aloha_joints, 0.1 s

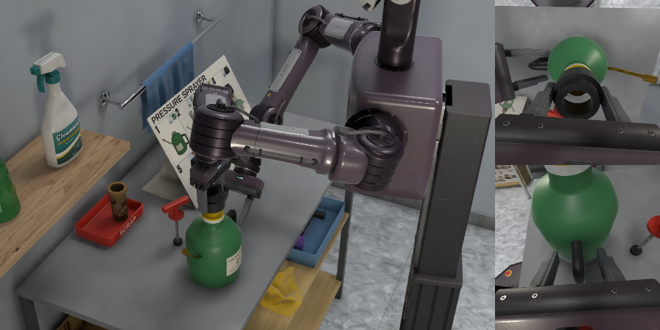R joints 71 53 -122 103 -6 8 -126, 423 -76 889, 18 73 -66, 97 -24 0, 56. L joints 102 13 -113 96 -69 10 155, 448 13 1020, -1 0 -100, 30 95 0, 66. Torso joints 848. Base. Camera 77 1443 2220, 16 -79 -60, -98 -20 1
[1.776, 0.221, -1.965, 1.672, -1.201, 0.168, 2.710, 0.60, 1.247, 0.919, -2.122, 1.789, -0.100, 0.135, -2.199, 0.51, 0.848, 0.000, 0.000, 0.000]

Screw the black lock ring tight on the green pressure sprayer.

[1.752, 0.216, -1.979, 1.665, -1.186, 0.147, 2.692, 0.51, 1.247, 0.919, -2.122, 1.789, -0.100, 0.136, -2.199, 0.51, 0.848, 0.000, 0.000, 0.000]
